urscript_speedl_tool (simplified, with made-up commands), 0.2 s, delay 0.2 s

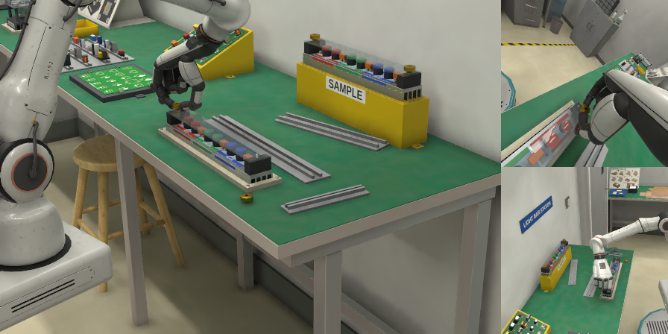R -189 630 1821, -3 100 2, -83 -4 56, 6, tips 25 46 154, 25 86 156, 9 62 95, -14 58 85, -30 57 77. Base. Camera 688, -1 39 92, 100 3 0

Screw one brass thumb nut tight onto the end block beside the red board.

speedl(in_tool([-0.004, -0.009, 0.001, 0.04, -0.07, 1.34]), a=5)
rq_move(255)
set_thumb([0.000, 0.000, 0.000])
set_index([0.000, 0.000, 0.000])
set_middle([0.000, 0.005, -0.007])
set_ring([-0.001, 0.001, -0.007])
set_little([-0.002, 0.002, -0.005])
set_base([0.000, 0.000, 0.00])
